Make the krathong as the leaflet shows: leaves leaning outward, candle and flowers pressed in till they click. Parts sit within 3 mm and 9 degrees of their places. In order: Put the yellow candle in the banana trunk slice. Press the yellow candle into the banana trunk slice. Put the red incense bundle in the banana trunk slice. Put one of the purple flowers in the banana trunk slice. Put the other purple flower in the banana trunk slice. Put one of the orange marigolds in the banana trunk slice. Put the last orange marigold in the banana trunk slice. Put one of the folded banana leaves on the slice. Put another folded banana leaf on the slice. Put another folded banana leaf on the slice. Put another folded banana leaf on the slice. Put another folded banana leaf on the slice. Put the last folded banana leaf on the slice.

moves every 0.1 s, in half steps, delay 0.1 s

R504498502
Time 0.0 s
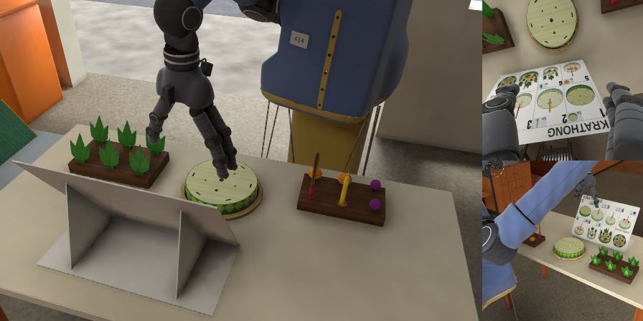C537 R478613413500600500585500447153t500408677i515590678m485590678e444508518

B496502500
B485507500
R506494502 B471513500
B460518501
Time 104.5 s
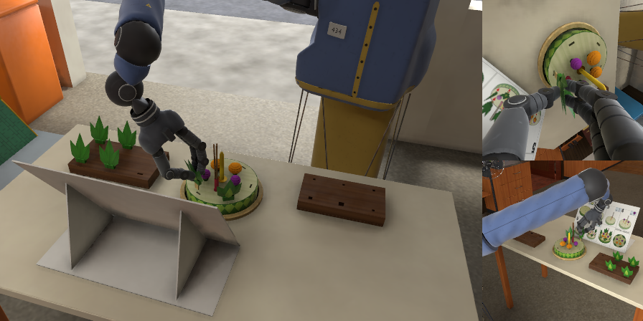C537 R475653446549587507565459564001t500486675i515510678m485510677e445542551

R506512496
R504510500
R502512502
R502516502
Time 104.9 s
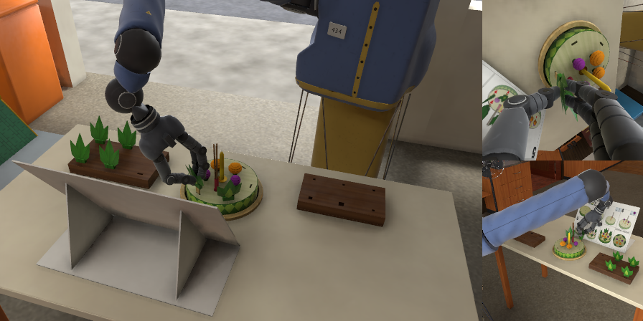C537 R475655445550587508564458564001t500486675i515510678m485510677e445544549

R502518502
R502518500
R502516500
R502516502
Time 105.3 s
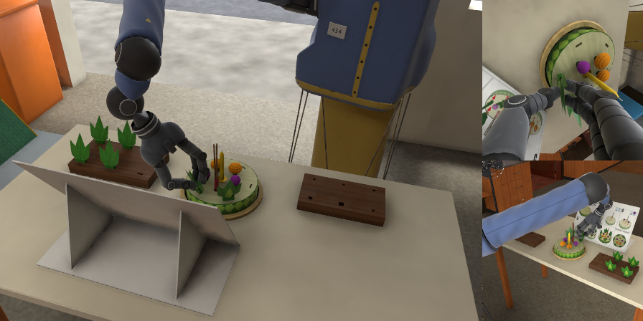C537 R475660445550586508564457564001t500486675i515510678m485510677e445547548

R502508502
hold
R504502502500500500500
hold
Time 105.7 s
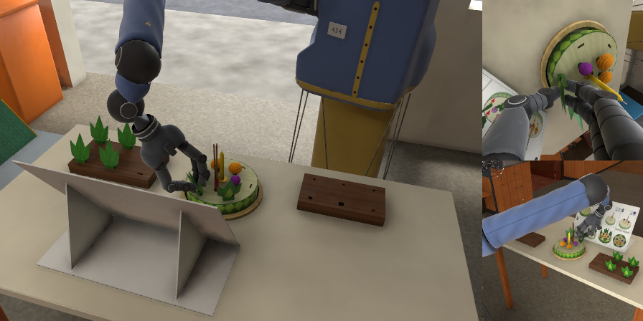C537 R475661445550586508564458564001t500487675i515510678m485510677e444548548

Rt500516492i500486493m500488495
R502500500t500505498i500495498m500496499
R502498502t500499500i500501500m500501500
R504498502t500498500i500502500m500502500
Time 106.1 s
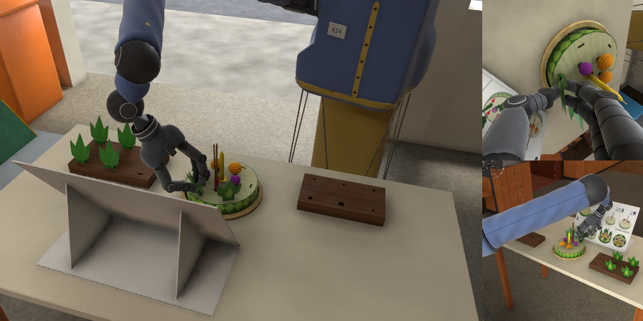C537 R475661445550586508564457564003t500486676i515511678m485511677e444548548

Rt500497500i500503500m500503500
hold
hold
Ri500503500m500502500
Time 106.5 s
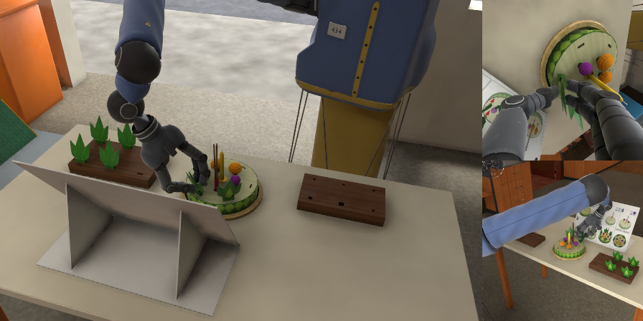C537 R475661445550586508564457564009t500483676i515514678m485514678e444548548

Rm500502500
R502494500t500499501m500503500
R498480498
R496462494
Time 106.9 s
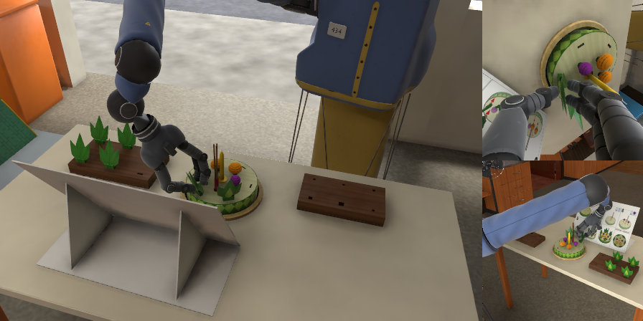C537 R475661445550586508564457564012t500482676i515516678m485516678e444548548

R492442490
R488432488
R476432497494496504500
R462442511488490510500e500472518
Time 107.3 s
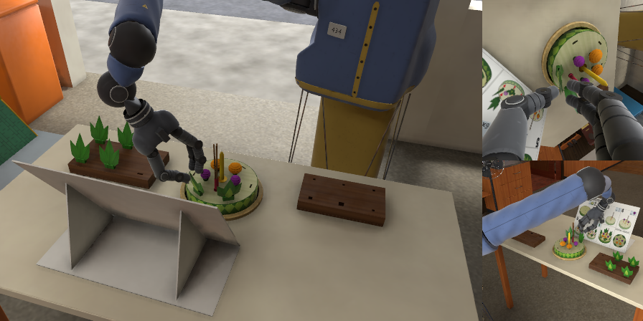C537 R472651443550586508564458564013t500482677i515517678m485517678e447542548

R443458535484486514500e475490543
R425472554480482516500e461492567
R415484566476480519500e448502587
R413490570474478519500e448502599
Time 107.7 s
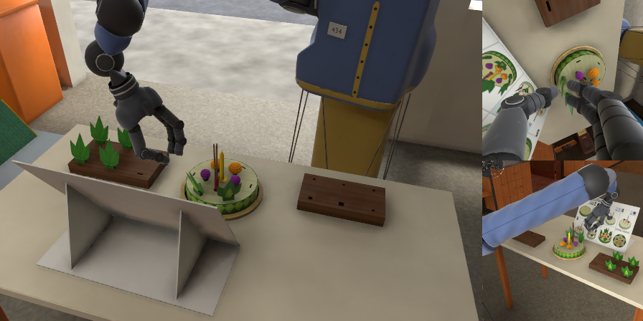C537 R457641451539592500559474576013t500482677i515517678m485517678e442537559

R415494570474478519500e446514605
R415492570474480517500e446526609
R415492568474480515500
R413494570472478515500
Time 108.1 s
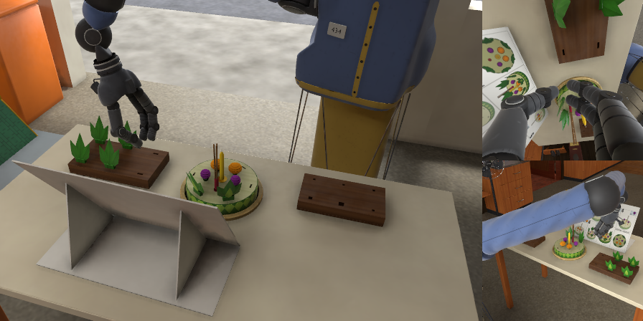C537 R438640466529595487548497588013t500482677i515517678m485517678e430539584

R413496568472478513500
R415502566472480511500
R427516552474484509500e468558599
R441530537478486508500e474562573
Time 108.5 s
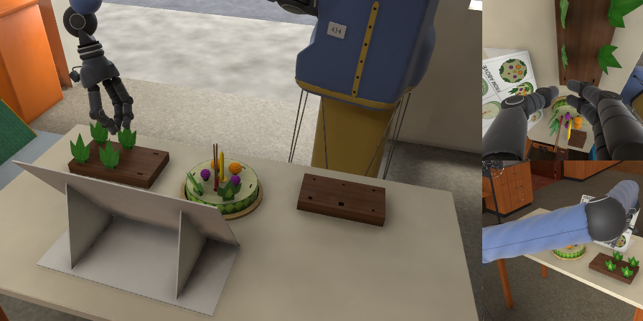C537 R422641479524594474535517592013t500482677i515517678m485517678e423544610

R464534519486490506500e483548538
R486526502e492526510
R500512498
hold
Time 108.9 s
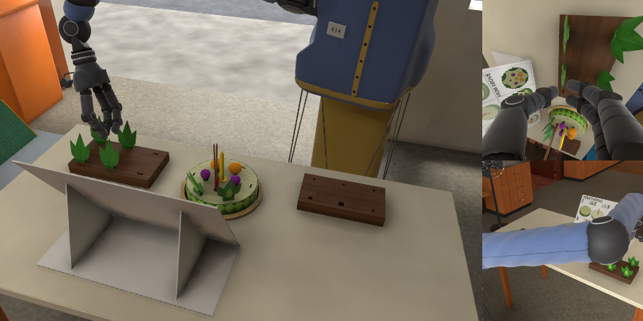C537 R412648483523591465527528592013t500482677i515517678m485517678e419553620

R502496502498500500500
hold
hold
hold
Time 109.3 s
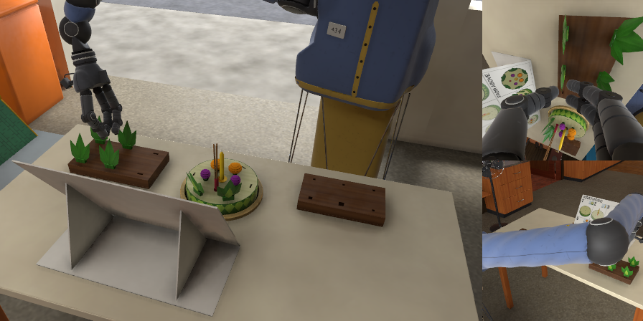C537 R412648483523591465527529592013t500482677i515517678m485517678e419554621

hold
R504496500
R504496498
hold
R504496500
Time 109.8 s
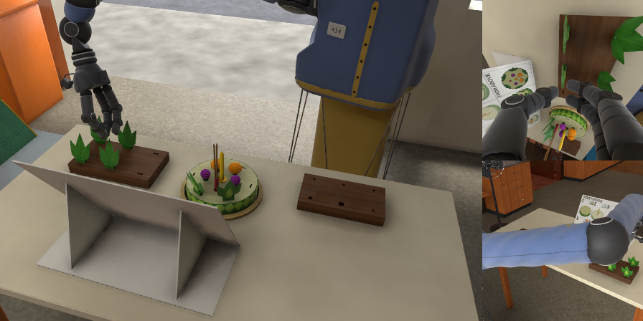C537 R412648483523591465527529592013t500482677i515517678m485517678e419554621

hold
hold
R508504498t500497500i500503500m500503500
R512514494498502502500
R510530490i500503500
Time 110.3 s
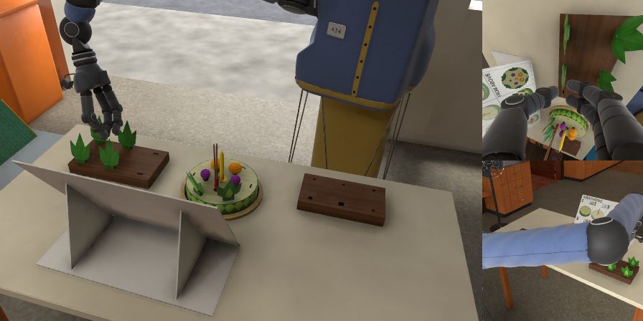C537 R413648483523591465527529592014t500481677i515517678m485517678e419554620

R504540490
R500544488
R500544488
R500536490
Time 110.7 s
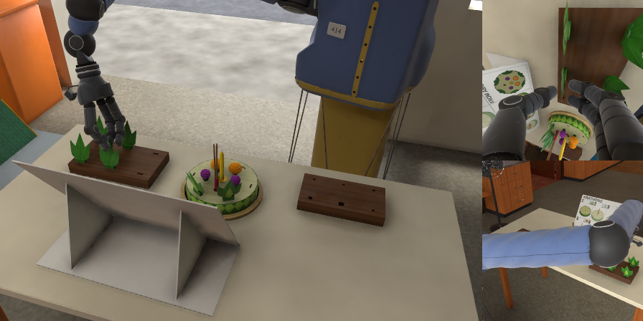C537 R413656480522591464527530591019t500479677i515520678m485520678e418558618

R500524494
R502508496
R502500500
hold
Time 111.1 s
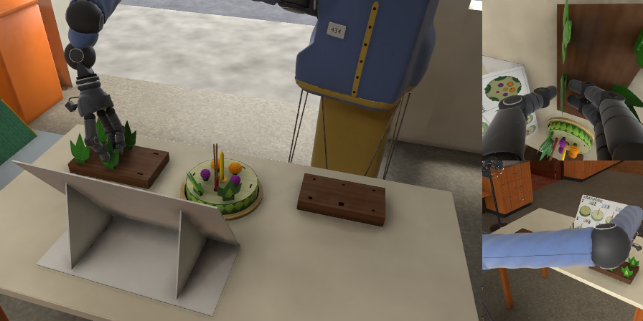C537 R413663478522591464527530591019t500479677i515520678m485520678e418561616

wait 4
R502496502
hold
hold
hold
Rt500505500i500495500m500496500
hold
Rt500505500i500495500
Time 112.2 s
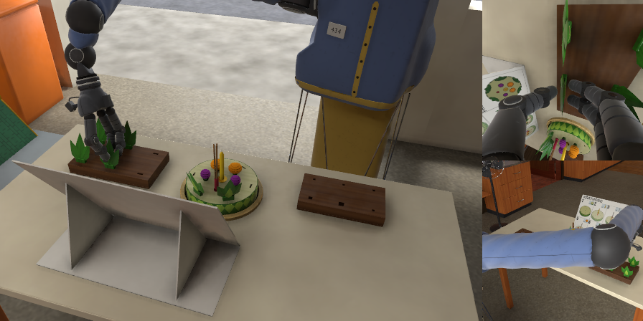C537 R413663478522591464527530591019t500479677i515520678m485520678e418561616

Rt500505500i500495500m500496500
Rt500505500i500495500m500496500
Rt500505500i500495500m500496500
Rt500505500i500495500m500496500
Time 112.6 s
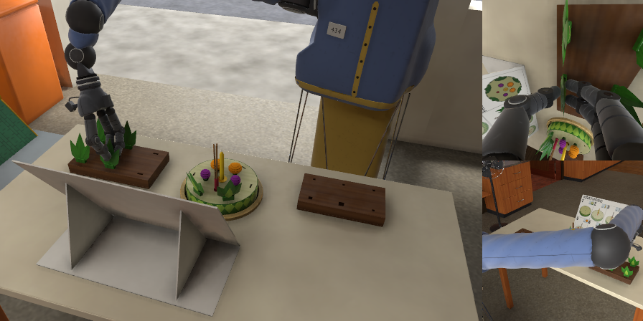C537 R413663478522591464527530591005t500486677i515513678m485515678e418561616

Rt500501499i500499499m500501500
Rt500509496i500493497m500494498
Rt500518491i500486493m500487494
Rt500524487i500481491m500482491
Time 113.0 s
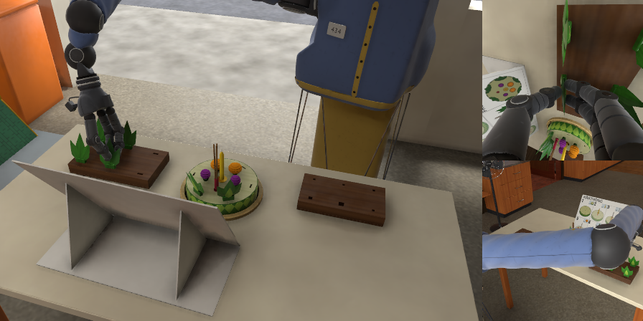C537 R413663478522591464527530591003t500487677i515512679m485514678e418561616

Rt500522488m500483492
R502492502t500522488i500481491
R502486500
R502476500i500480491
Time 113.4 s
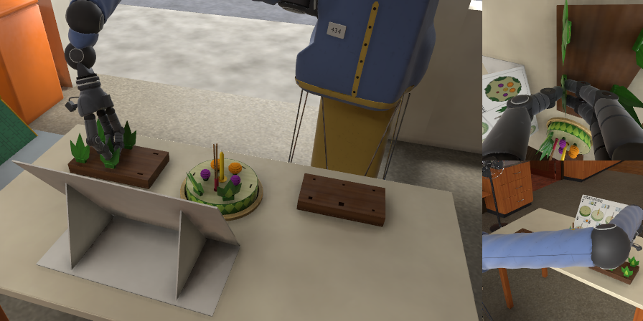C537 R413663478522591464527530591000t500490676i515511678m485512677e418561616

R502468500e504484496
R502466500
R504466500
R504476500
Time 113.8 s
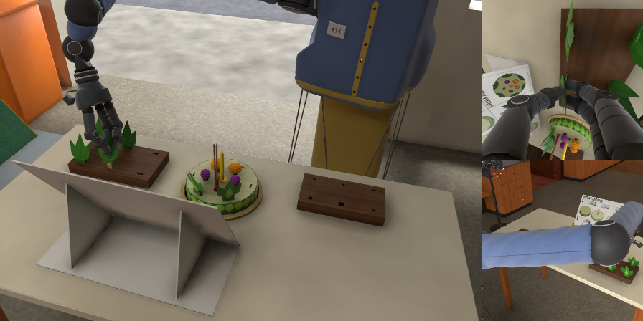C537 R412657478522591464527530591000t500490676i515511678m485512677e418557616

hold
hold
hold
R508482500500502500500
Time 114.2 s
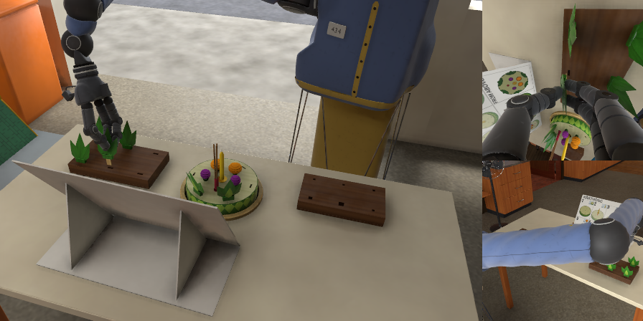C537 R413655478522591464527530591000t500490676i515511678m485512677e419556616

R518466502500508500500
R540456501500518500500
R564454501502526500500
R584456498502532500500
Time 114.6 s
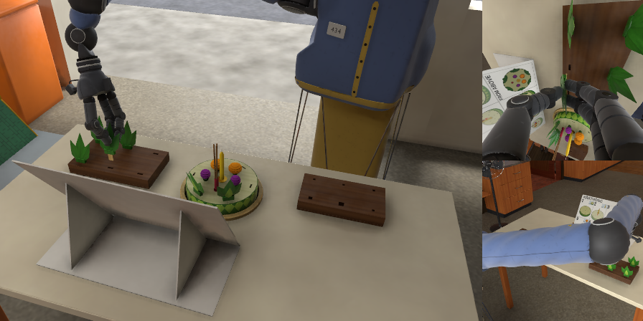C537 R416650478519591462533530589000t500490676i515511678m485512677e419555619

R594460496502536500500e504484506
R598466496502536498500e506480496
R602470496502536498500
R602472498502536498500
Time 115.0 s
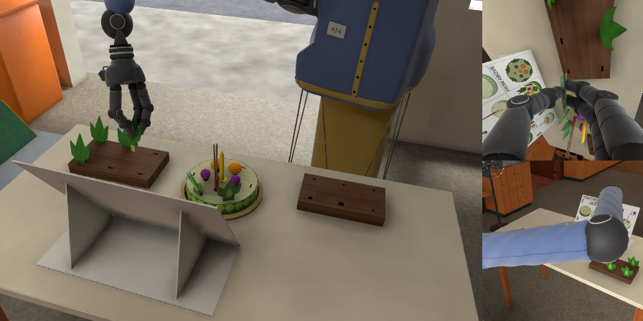C537 R435642477509591460555529578000t500490676i515511678m485512677e420552621

R602474498502538498500
R602472496502538498500e515464454
R602472492502536498500e523454440
R600472484504536498500e528452423
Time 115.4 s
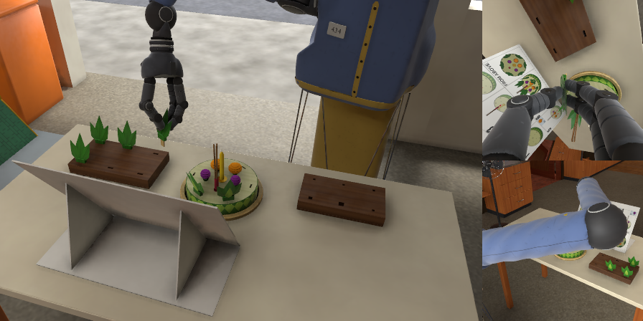C537 R456637476498591459575528559000t500490676i515511678m485512677e422545613

R598474476504536498500e534452411
R595474470502538498500e542450401
R593472466502538498500e550448397
R593472464502538498500e560450393
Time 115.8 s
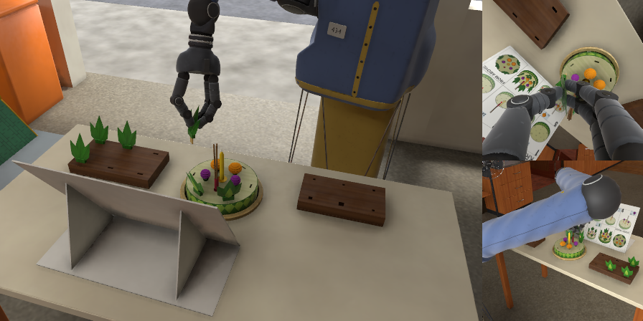C537 R476631471488592462589527537000t500490676i515511678m485512677e430534594

R595474464502536500500e566454393
R595480462502536500500e572458392
R591492462502538498500e580460394
R585514466500536498500e590454402
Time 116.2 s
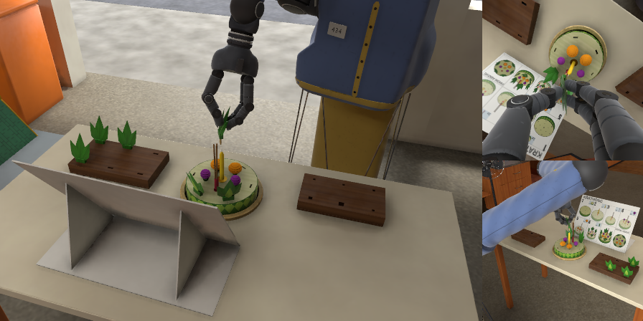C537 R495627463479592467596526511000t500490676i515511678m485512677e445522570

R577538470500536498500e588466406
R560562477500536498500e584478412
R542580485500536498500e568502419
R524578491500530500500e539528431
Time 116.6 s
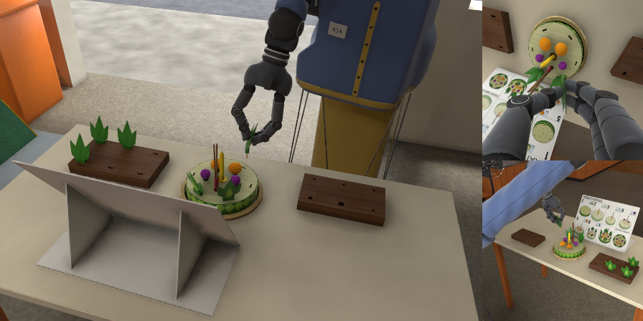C537 R511635456472593474596524484000t500490676i515511678m485512677e464514549

R512572498500522498500e515544446
R506550500500512498500
R504532502
R504512502t500521489i500479490m500484493
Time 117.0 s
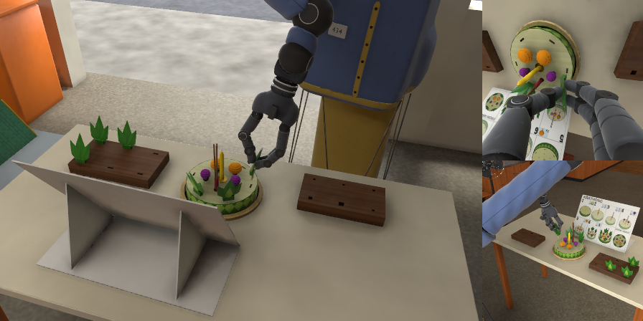C537 R513650455469593480592523468000t500490676i515511678m485512677e470520537

hold
hold
hold
R498502502498500500500
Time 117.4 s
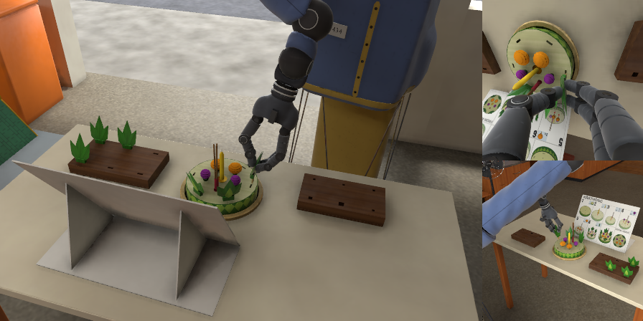C537 R514652455469593480592523468000t500490676i515511678m485512677e470521536

R494506504498498500500
R496510504
R500512502
R502514500
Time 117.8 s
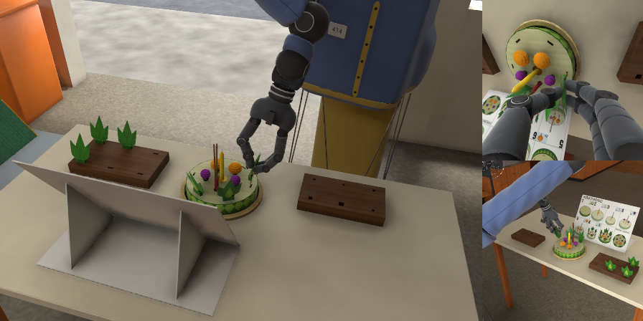C537 R513654456470593479592523469000t500490676i515511678m485512677e468522537

R502516500
R502516500
R502518502
R504518502
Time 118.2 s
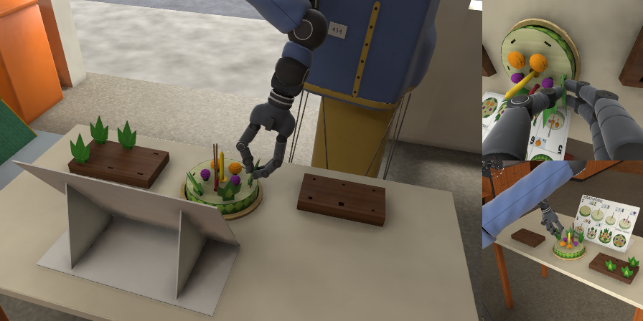C537 R512658455470593479592523469000t500490676i515511678m485512677e468525535

R504516500
R502508500e500506496
hold
hold
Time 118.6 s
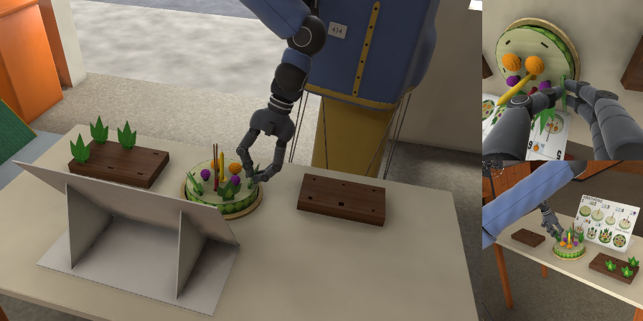C537 R512661455470593479592523469000t500490676i515511678m485512677e468527534

hold
Rt500516492i500484493m500488495
R502498500t500505498i500494498m500496499
Rt500499500i500501500m500501500
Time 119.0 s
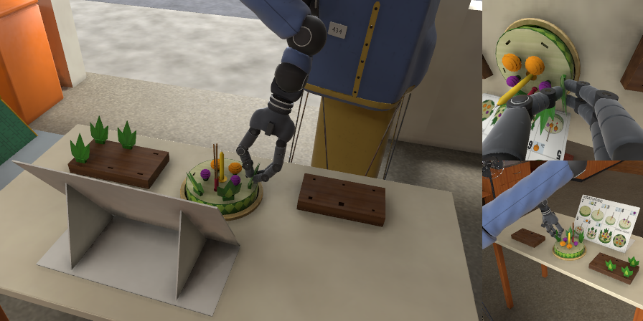C537 R512661456470593479592523469000t500490676i515511678m485512677e468527534

Rt500498500i500502500m500502500
R502498502t500497500i500503500m500503500
Rt500497500i500504500m500504500
Rt500497500
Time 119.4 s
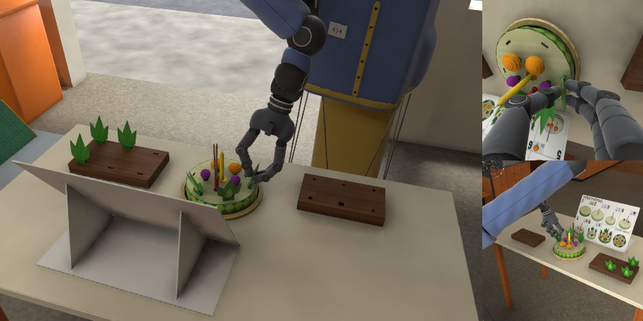C537 R512661456470593479592523469005t500487676i515514678m485514677e468527534

Rt500497500m500501500
R504494500t500497500
R508482500
R512466498t500498500m500500501
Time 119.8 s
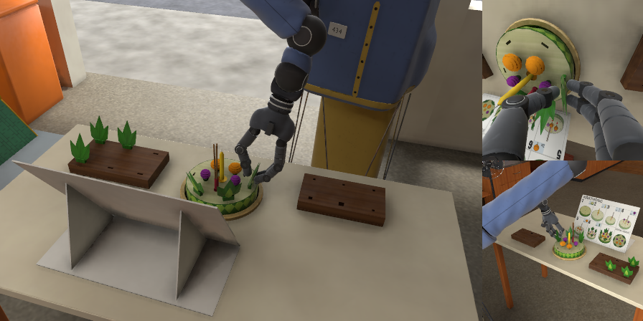C537 R513660456470593479592523469011t500483676i515517678m485516677e468526534

R518446496
R520434498e514464516
R508434504500494502500
R490446512500486502500
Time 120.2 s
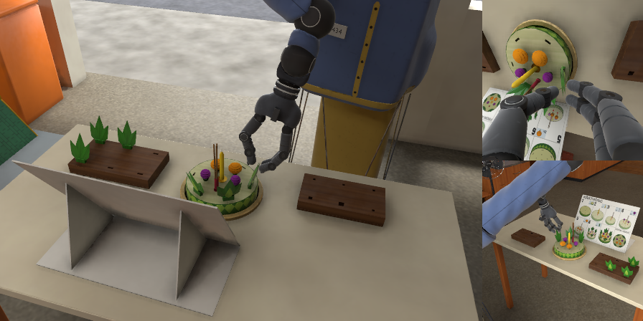C537 R516649455470593478592523469013t500482676i515517678m485517678e470520537

R463460525500476500500
R437474537500468500500e424496590
R423482546500464500500e414504604
R423488548500462502500e412516608
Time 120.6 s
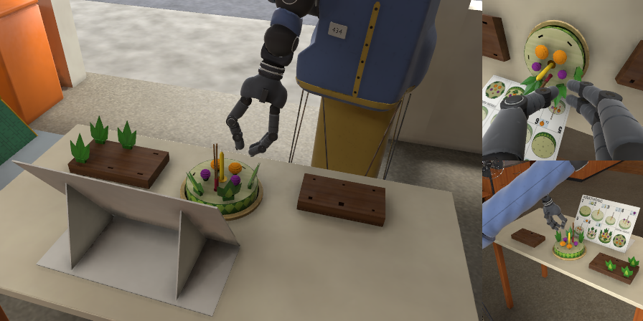C537 R505642461474592472596524488013t500482676i515517678m485517678e461516551

R423494546500462502500e412528612
R423494544500462502500e417534618
R423496546498462502500e423538622
R421496546498462502500e427544626
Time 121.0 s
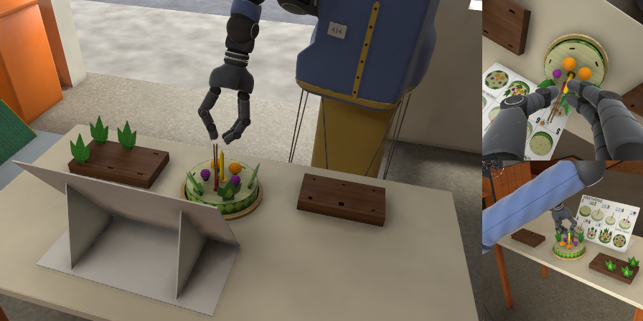C537 R489641471482592466596525516013t500482676i515517678m485517678e444520575

R421494546500462502500e435548623
R421496546500460502500e441552625
R421496546498460502500e451554623
R421496546498462500500e459556619
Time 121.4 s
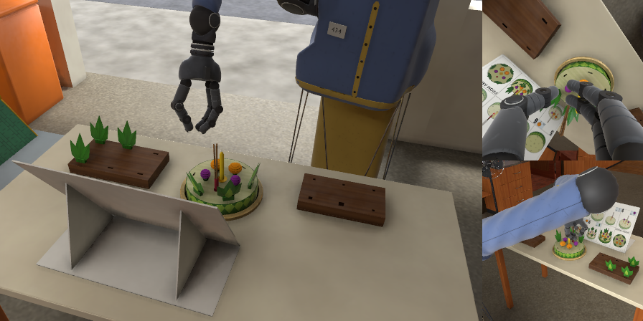C537 R473640480490592462588526539013t500482676i515517678m485517678e431529601

R421496544498462500500e466560611
R419496544498462502500e466578603
R421496546500462502500e470580593
R419496546500462502500
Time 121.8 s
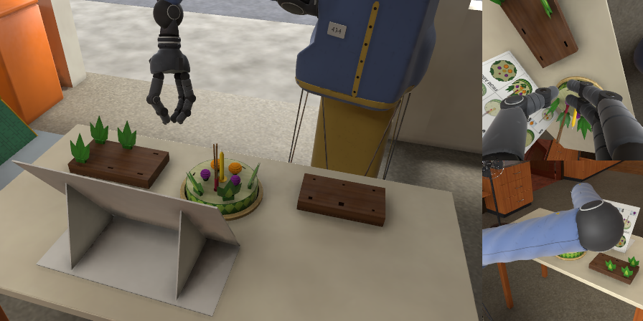C537 R454640491502591460571527565013t500482676i515517678m485517678e423542626

R421498544498460502500e486564572
R421500544498460502500e489558560
R419502544498462502500
R421508540500462502500
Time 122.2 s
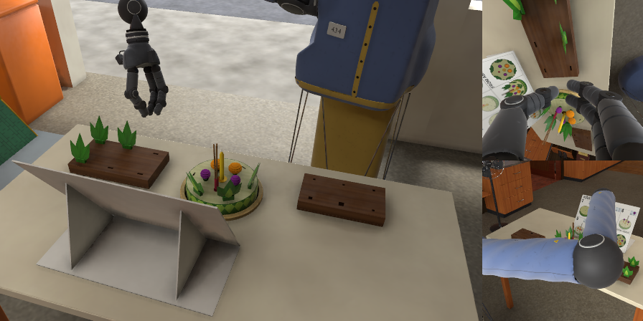C537 R437640500514591461549528583013t500481676i515517678m485516678e420555641

R429520532500466502500
R440528521500472502500e492534502
R462528511500482502500
R484524502500492502500
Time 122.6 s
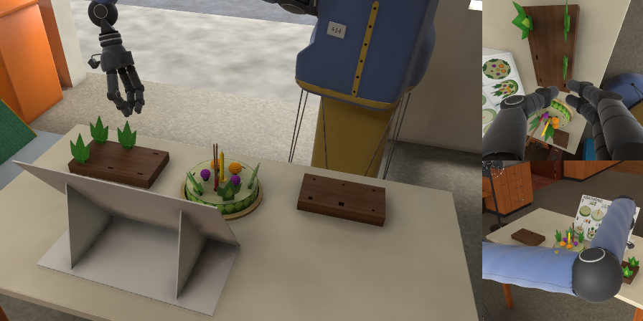C537 R423644506521591464530529591013t500481676i515517678m485516678e419561646

R500510498
R504500500
hold
hold
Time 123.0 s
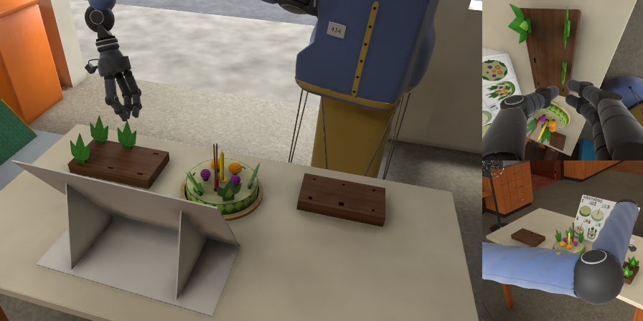C537 R421648507522591465526529592013t500481676i515517678m485516678e419563645

R502506500498502500500t500497501i500503500m500504500
R500518498
R498532494498502502500t500497500i500503500
R498540488
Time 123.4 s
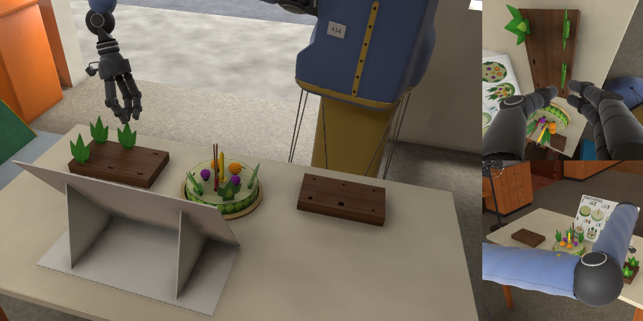C537 R420651506522591464527530592018t500479677i515519678m485519678e418564646

R500546486
R500544486
R500534490
R500522494e498504492
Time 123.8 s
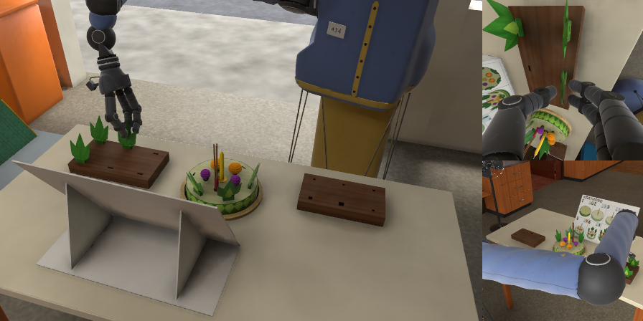C537 R420661503521591464527530592020t500478676i515520678m485520678e417567642

R500508498
R502500500
hold
hold
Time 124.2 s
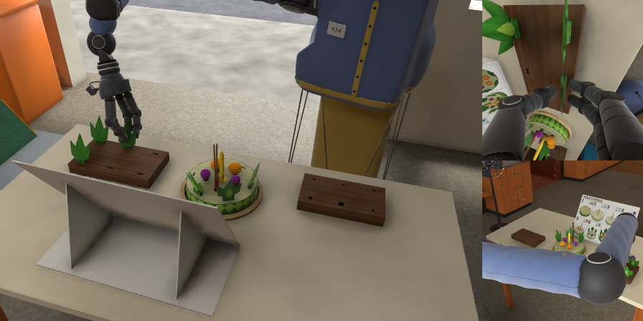C537 R419663502521591464527530591020t500478676i515520678m485520678e417567641

Rt500504500i500495500m500495500
Rt500505500m500494500
Ri500495500m500494500
Rt500505500i500494500m500494500
Rt500505500i500494500m500494500
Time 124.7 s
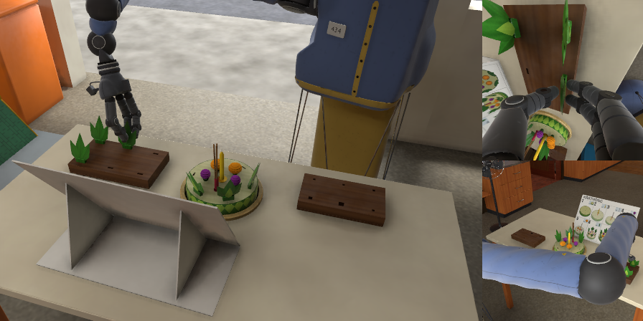C537 R419663502521591464527530591011t500482676i515516678m485515679e417567641

Rt500505500i500494500m500494500
Rt500505500i500494499m500494499
Rt500504498i500496498m500496498
Rt500513494i500490495m500490495
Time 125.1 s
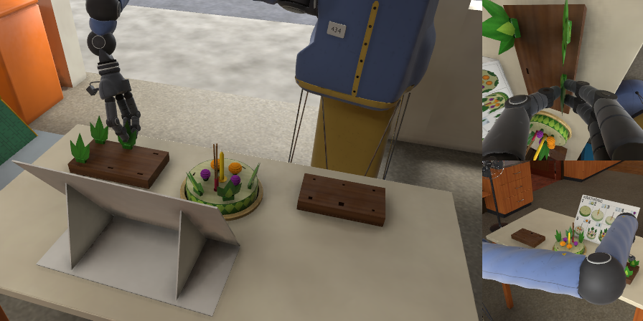C537 R419663502521591464527530591002t500486677i515511679m485510679e417567641

Rt500521488i500483491m500484491
R502494500t500523488i500482491m500483492
R502488500i500481491m500483492
R504480500
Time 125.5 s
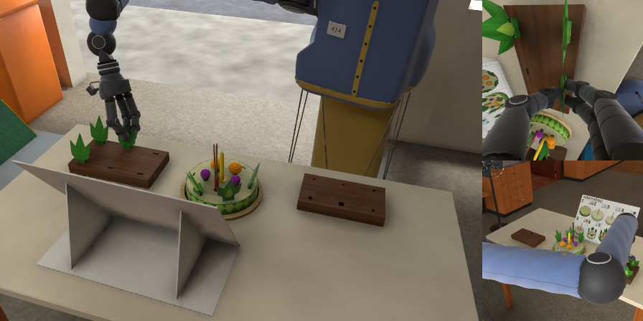C537 R419663502521591464527530591000t500488676i515510678m485508677e417567641

R504472500
R502466500
R502468500
R504472500
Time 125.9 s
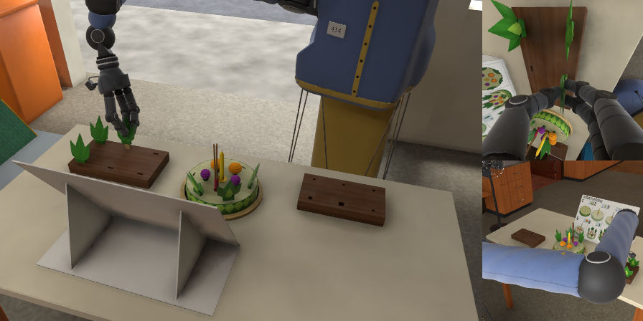C537 R419659502521591463527530591000t500488676i515510678m485508677e418566642

R504482500t500520490i500482492m500486494
Rt500515493i500486494m500489496
hold
hold
